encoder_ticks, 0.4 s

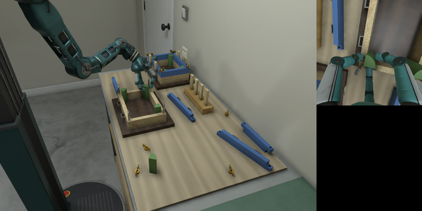R joints -40 15 84 -51 -78 -124, 478 164 101, 15 -26 -95, -93 30 -23, 36, tips 0 -26 152, 22 13 152, -23 13 152. Torso joints 836. Base. Camera 216 -878 709, 25 79 -56, 95 -31 -2
1598,2219,2999,1472,1159,638,36,0,-26,152,22,13,152,-23,13,152,836,0,0,2048

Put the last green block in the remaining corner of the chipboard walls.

1598,2221,3055,1481,1122,597,41,0,-29,153,25,14,153,-25,15,153,836,0,0,2048
